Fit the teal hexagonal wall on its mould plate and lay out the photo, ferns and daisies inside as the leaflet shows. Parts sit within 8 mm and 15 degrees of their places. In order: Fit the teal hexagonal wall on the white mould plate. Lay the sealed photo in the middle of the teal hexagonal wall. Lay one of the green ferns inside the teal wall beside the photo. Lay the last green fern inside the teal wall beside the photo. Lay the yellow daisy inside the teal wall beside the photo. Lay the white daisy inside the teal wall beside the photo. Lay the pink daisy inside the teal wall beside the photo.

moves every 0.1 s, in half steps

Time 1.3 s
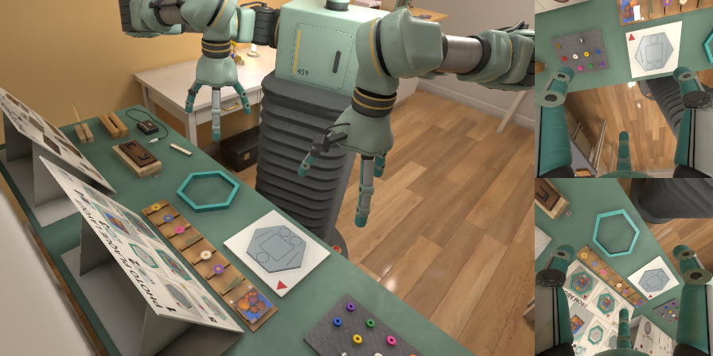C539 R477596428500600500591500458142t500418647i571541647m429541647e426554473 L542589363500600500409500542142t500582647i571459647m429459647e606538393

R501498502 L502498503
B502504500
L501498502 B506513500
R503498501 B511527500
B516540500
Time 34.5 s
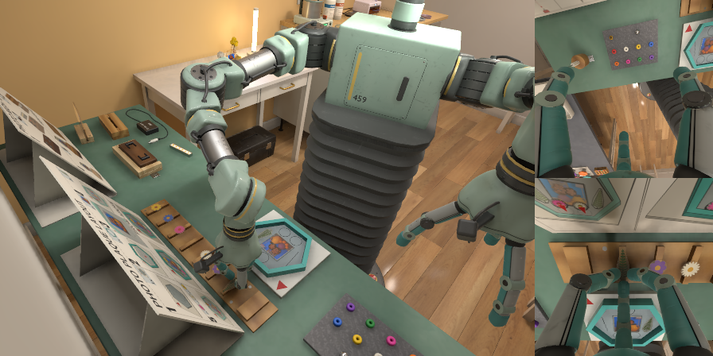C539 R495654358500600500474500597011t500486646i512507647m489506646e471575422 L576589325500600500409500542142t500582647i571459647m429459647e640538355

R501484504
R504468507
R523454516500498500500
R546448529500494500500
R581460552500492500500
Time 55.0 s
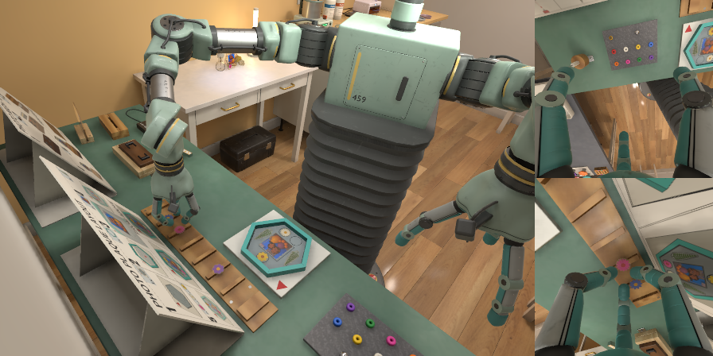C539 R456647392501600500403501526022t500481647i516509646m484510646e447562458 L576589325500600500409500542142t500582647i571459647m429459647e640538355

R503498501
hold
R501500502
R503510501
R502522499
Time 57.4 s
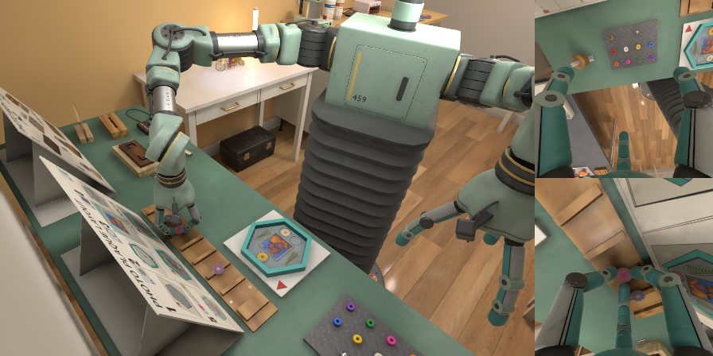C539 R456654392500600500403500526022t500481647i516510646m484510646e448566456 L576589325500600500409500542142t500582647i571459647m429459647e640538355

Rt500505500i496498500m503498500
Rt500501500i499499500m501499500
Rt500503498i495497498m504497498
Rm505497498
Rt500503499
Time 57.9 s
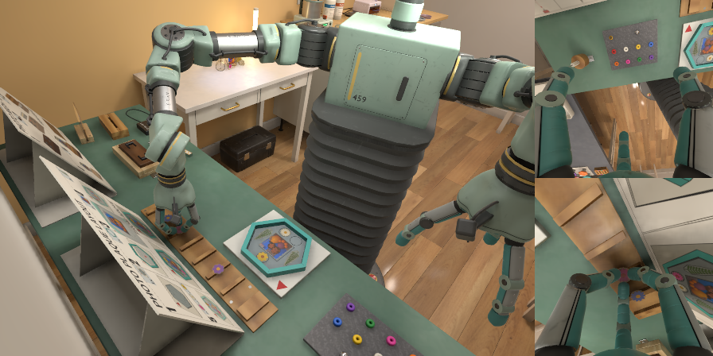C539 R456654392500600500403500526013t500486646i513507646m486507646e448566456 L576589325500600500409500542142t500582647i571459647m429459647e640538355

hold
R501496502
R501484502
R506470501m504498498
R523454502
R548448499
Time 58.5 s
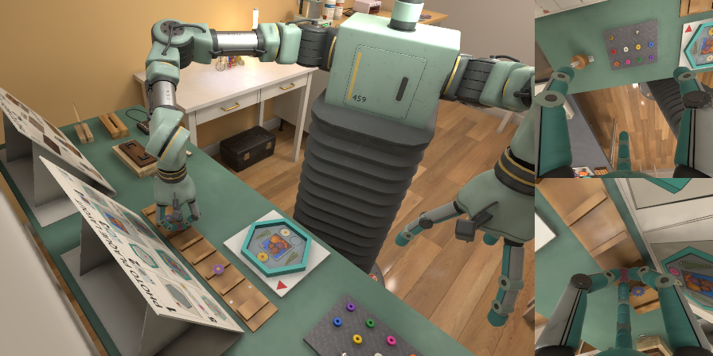C539 R457651392500600500403500526013t500486646i513507646m486508646e448564457 L576589325500600500409500542142t500582647i571459647m429459647e640538355

R587458500
R620474496e519480456
R644490495
R653496494
R656498496
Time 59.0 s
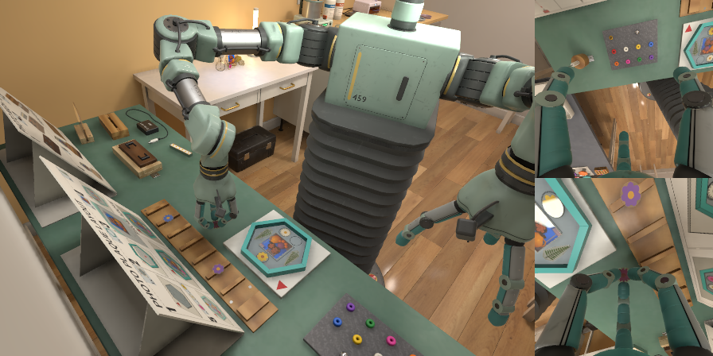C539 R482646390500600500403500526013t500486646i513507646m486508646e451560450 L576589325500600500409500542142t500582647i571459647m429459647e640538355

R656498496
R656496496
R655496498
R653498499
R646500499
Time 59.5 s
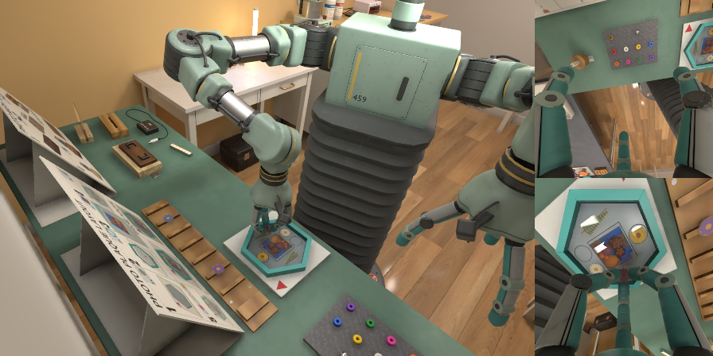C539 R514646389500600500403500526013t500486646i513507646m486508646e461562432 L576589325500600500409500542142t500582647i571459647m429459647e640538355

R621506498
R593516498
R555526499
R527532501
R509532503
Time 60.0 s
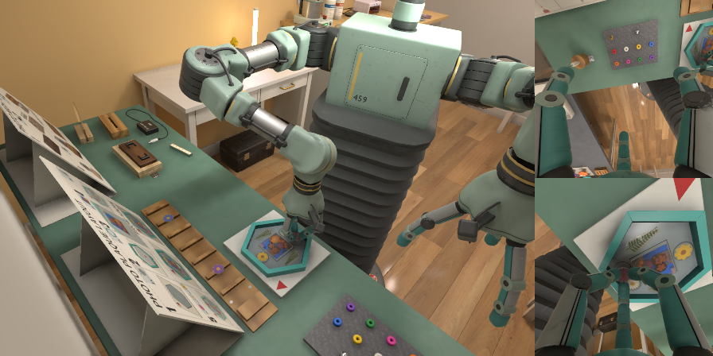C539 R529650388500600501403500526013t500486646i513507646m486508646e472566420 L577589325500600500409500542142t500582647i571459647m429459647e640538355

R501528504
R499518503
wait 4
R499498503
hold
R497498502
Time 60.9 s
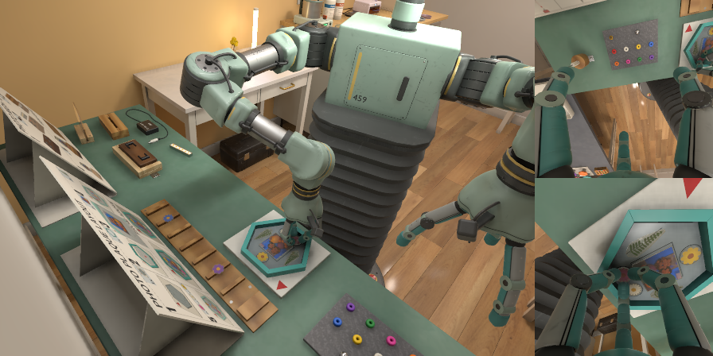C539 R529654388500600500403500526013t500486646i513507646m486508646e472569420 L577589325500600500409500542142t500582647i571459647m429459647e640538355

hold
hold
R499498503
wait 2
Rt500502499i497498498
Rt500500499i499500499m502499499
Rt500497500i501501500m499501500
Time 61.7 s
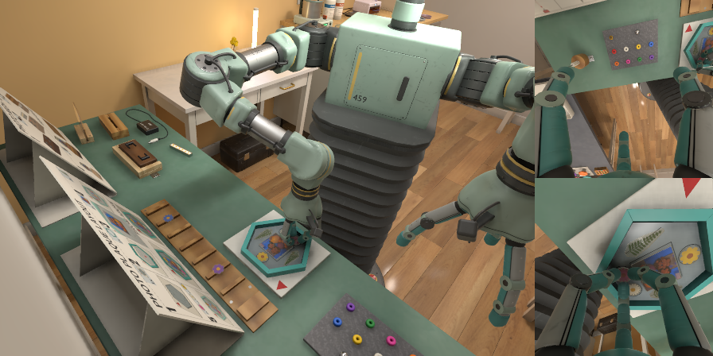C539 R529654388500600500403500526013t500486646i513507646m487508646e472569420 L577589325500600500409500542142t500582647i571459647m429459647e640538355

Ri502502500
R499488503t500497501
R499472503
R494448499t500491500i507504500m492504500
R488424493t500483500i514508500m485509500
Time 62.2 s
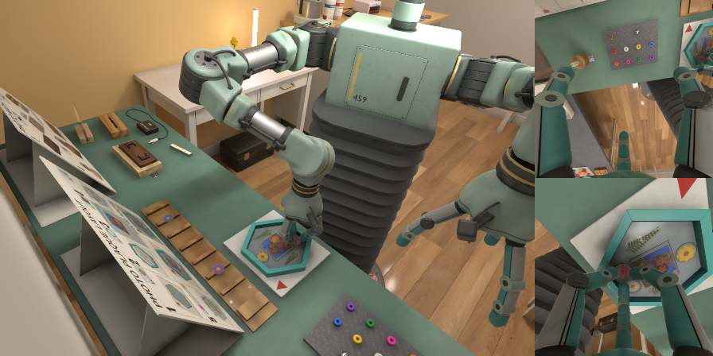C539 R529651388500600500403500526021t500481647i516509646m484509646e471567420 L576589325500600500409500542142t500582647i571459647m429459647e640538355

R478404486t500477500i520512500m479512500
R468388478t500475500i523513500m477513500
R461384473t500475500i524514500m477514500
R458384470
R462398475
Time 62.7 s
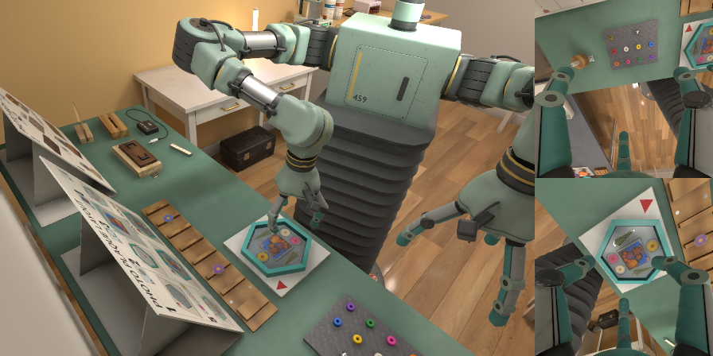C539 R522630384500600500403500526094t500444647i547527647m453527647e468552425 L576589325500600500409500542142t500582647i571459647m429459647e640538355

R471420481
R481448489
Rm499500500
R497488499
hold
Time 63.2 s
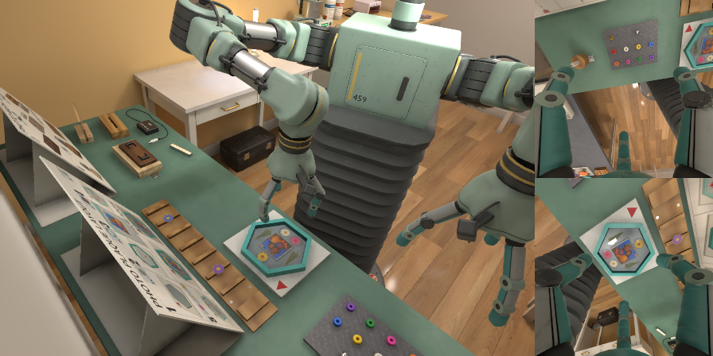C539 R518619381500600500403500526100t500442647i551529646m450529647e468545428 L576589325500600500409500542142t500582647i571459647m429459647e640538355

hold
hold
hold
hold
hold
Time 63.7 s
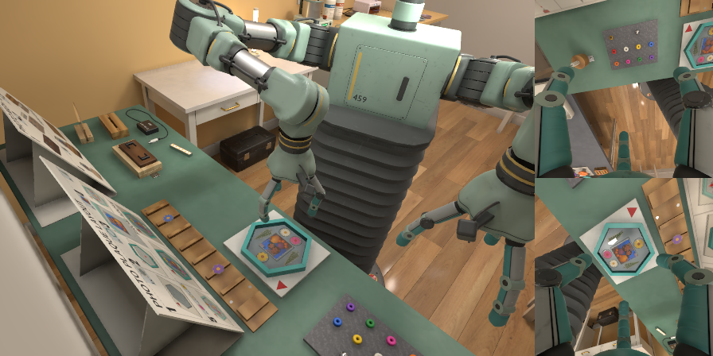C539 R518619381500600500403500526100t500442647i551529646m450529647e468545428 L576589325500600500409500542142t500582647i571459647m429459647e640538355

hold
hold
hold
hold
hold
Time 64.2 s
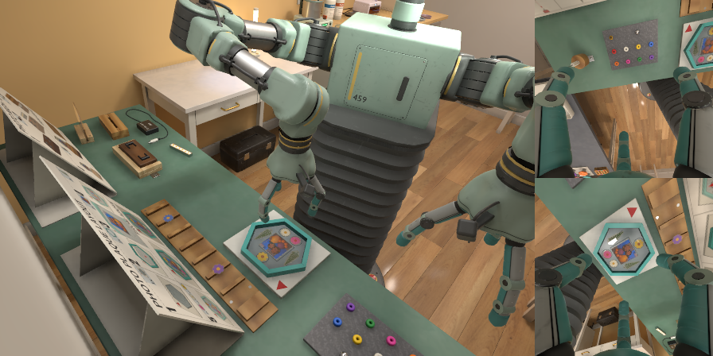C539 R518619381500600500403500526100t500442647i551529646m450529647e468545428 L576589325500600500409500542142t500582647i571459647m429459647e640538355

done
